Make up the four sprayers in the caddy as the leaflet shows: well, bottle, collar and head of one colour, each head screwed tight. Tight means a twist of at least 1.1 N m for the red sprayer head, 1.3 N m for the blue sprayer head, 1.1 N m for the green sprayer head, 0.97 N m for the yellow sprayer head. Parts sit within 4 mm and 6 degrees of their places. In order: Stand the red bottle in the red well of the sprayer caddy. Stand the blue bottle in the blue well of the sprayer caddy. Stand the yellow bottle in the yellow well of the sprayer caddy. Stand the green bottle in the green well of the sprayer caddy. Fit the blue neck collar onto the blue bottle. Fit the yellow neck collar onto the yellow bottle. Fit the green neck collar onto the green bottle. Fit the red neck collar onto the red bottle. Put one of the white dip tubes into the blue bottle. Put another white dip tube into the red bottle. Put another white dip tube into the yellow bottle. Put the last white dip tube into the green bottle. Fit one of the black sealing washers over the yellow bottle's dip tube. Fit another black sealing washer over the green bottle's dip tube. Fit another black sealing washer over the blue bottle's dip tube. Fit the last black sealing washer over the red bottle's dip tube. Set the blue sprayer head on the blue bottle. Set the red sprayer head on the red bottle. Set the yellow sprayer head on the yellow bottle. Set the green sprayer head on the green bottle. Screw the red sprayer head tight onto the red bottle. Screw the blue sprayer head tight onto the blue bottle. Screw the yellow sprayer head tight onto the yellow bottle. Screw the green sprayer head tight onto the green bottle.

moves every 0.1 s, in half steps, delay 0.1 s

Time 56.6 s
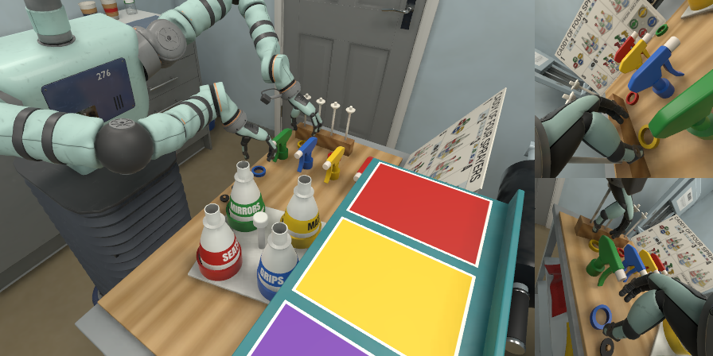C541 R493632430500600500600500497048t513509605i520570605m505570606e440575362 L528631462503600508409500541048t512491604i520430606m505430605e477545523

R497532499e501500512
R497544499e499514513
R497540499
R499532498
R497516499
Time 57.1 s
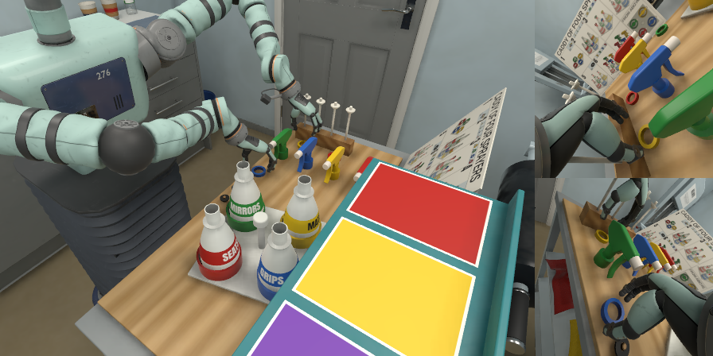C541 R493642430500600500600500497048t513509605i520570605m505570606e440577364 L528631462503600508409500541048t512491604i520430606m505430605e477545523

hold
hold
Rt500504500i500497500m500497500
Rt500506500i500495500m500495500
Ri500495500m500495500
Rt500505500i500495500m500494500
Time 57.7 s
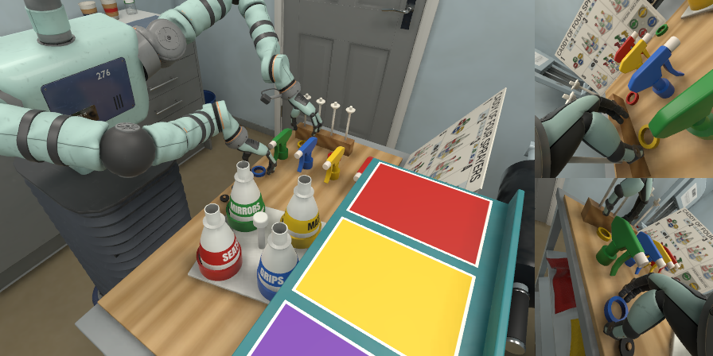C541 R493644430500600500600500497044t513511605i520567605m505568606e440579364 L528631462503600508409500541048t512491604i520430606m505430605e477545523

Rt500504500i500495500m500494500
Rt500504500i500495500m500494500
Rt500499500i500495500m501500499
Rt500503499i500499500m500498499
Rt500508499i500499500m500496499
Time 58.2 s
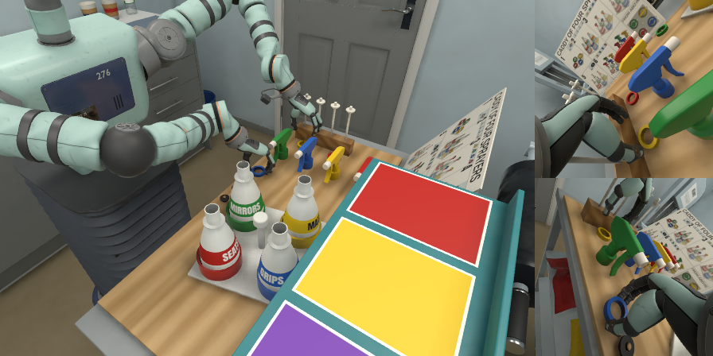C541 R493644430500600500600500497035t513514605i520561605m505562606e440579364 L528631462503600508409500541048t512491604i520430606m505430605e477545523

Rt501513498i499497499m500494499
hold
R497494499t501512498i499494499m500493498
R497488499
R498476497
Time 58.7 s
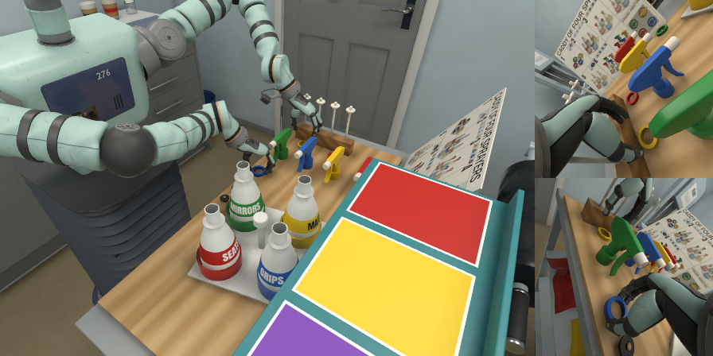C541 R493644430500600500600500497034t513516604i520562605m505562606e440579364 L528631462503600508409500541048t512491604i520430606m505430605e477545523

R498450494
R499426491e508440490
R500410478e507416481
R503402465e500424467
R506404448
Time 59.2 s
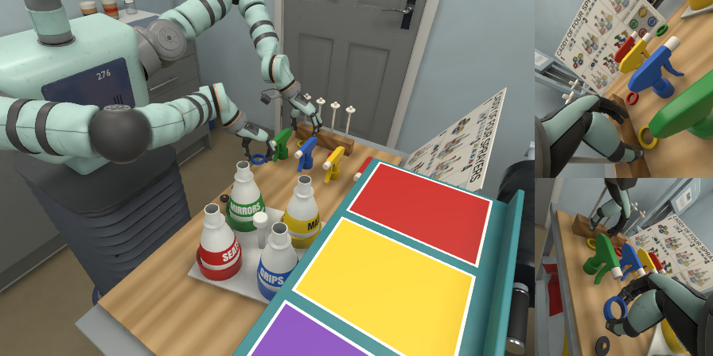C541 R494629427500600500600500497033t513516604i520561605m505561605e441566360 L528631462503600508409500541048t512491604i520430606m505430605e477545523

R507410435
R510420424
R511430416498498501500e476480432
R512440410
R512448406
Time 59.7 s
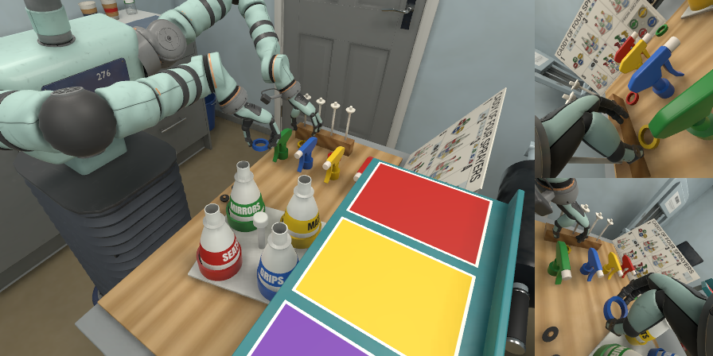C541 R497606409500600500600500498033t513516604i520561605m505561605e436554344 L528631462503600508409500541048t512491604i520430606m505430605e477545523

R512456403500498500500
R513462400
R514468397
R515472396
R514480395500498500500
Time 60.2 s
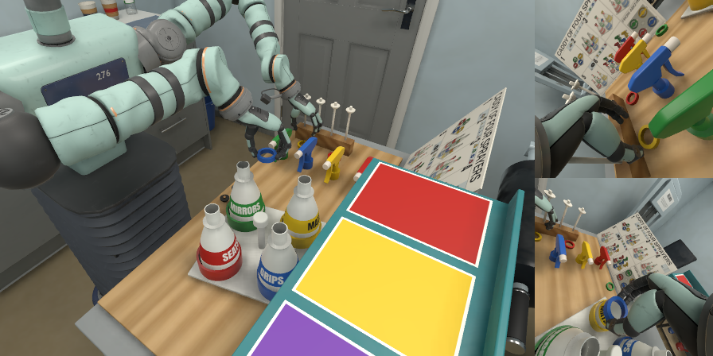C541 R501595381500600500600500499033t513516604i520561605m505561605e427552326 L528631462503600508409500541048t512491604i520430606m505430605e477545523

R514486395
R514492395
R514500397498498501500
R513508407
R510516421
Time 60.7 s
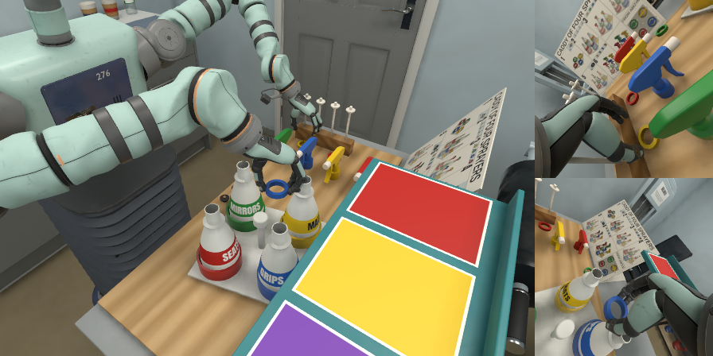C541 R506592352500600500600500501033t513516604i520561605m505561605e418555315 L528631462503600508409500541048t512491604i520430606m505430605e477545523

R504522452
R499522477
R499514491
hold
R496498501
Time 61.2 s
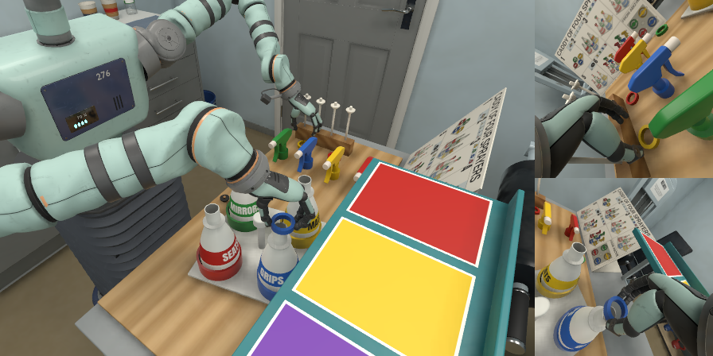C541 R508598340500600500600500501033t513516604i520561605m505561605e416560312 L528631462503600508409500541048t512491604i520430606m505430605e477545523

hold
hold
hold
hold
R493502500
R488508501
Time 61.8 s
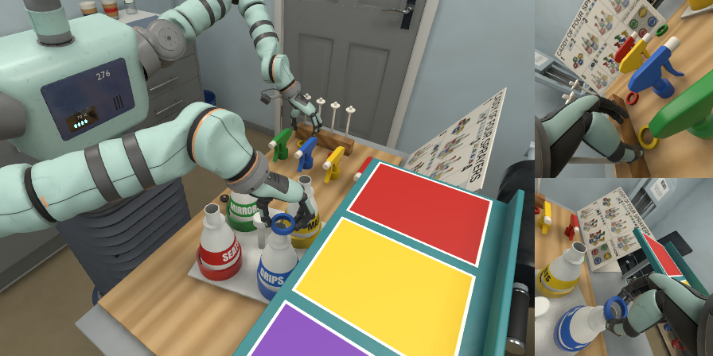C541 R508598340500600500600500501033t513516604i520561605m505561605e416560312 L528631462503600508409500541048t512491604i520430606m505430605e477545523

R490512499
R493514500
R496508501
hold
R497498499
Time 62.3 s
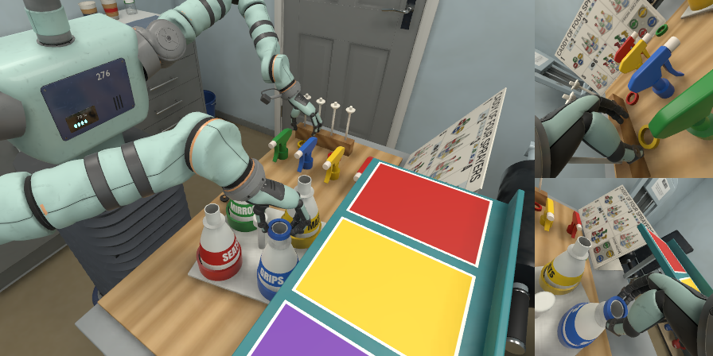C541 R507602340500600500600500501033t513516604i520561605m505561605e415562311 L528631462503600508409500541048t512491604i520430606m505430605e477545523

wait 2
R497508499
R497518499
R497522499
R497520499
R497510499
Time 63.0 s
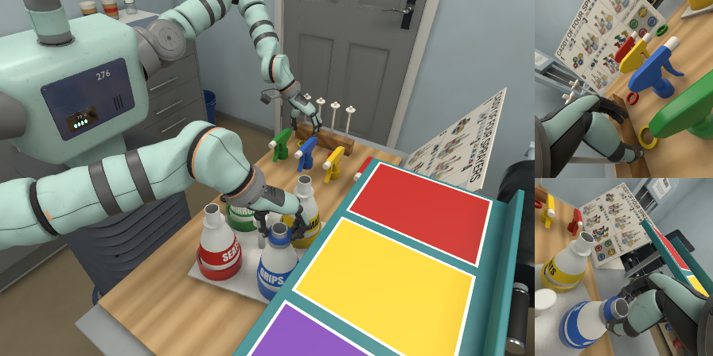C541 R507606340499600500600501501033t513516604i520561605m505561605e415565311 L528631462503600508409500541048t512491604i520430606m505430605e477545523

R496502501
hold
hold
Rt501509499i500496499m500496499
Rt500503500i500499500m500499500
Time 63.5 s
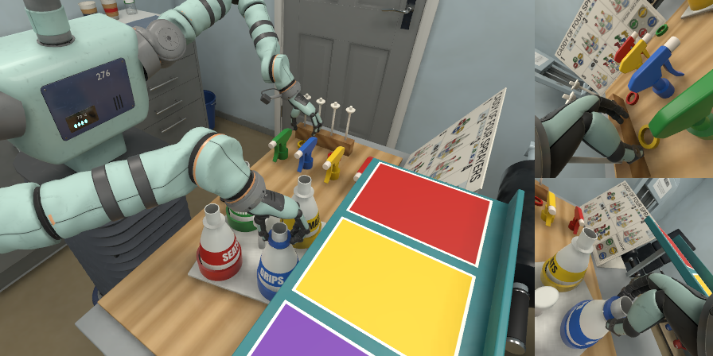C541 R506608340500600500600500501033t513516604i520561605m505561605e415566311 L528631462503600508409500541048t512491604i520430606m505430605e477545523

Rt500499500i500501500m500501500
Rt500499500i500502500m500501500
Rt500498500i500502500m500502500
Rt500498500i500503500m500502500
Rt500495500i500506500m500507500
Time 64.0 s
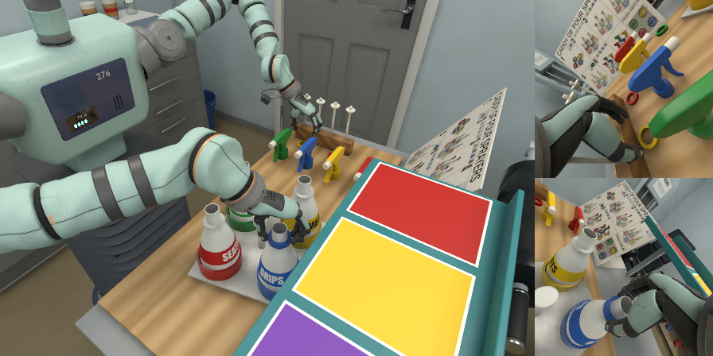C541 R507608340500600500600500501038t513513605i520563605m505563606e415566311 L528631462503600508409500541048t512491604i520430606m505430605e477545523

Rt500496500m500506500
hold
Rt500499500
R497492499 L497498499
R496472498 L497506499
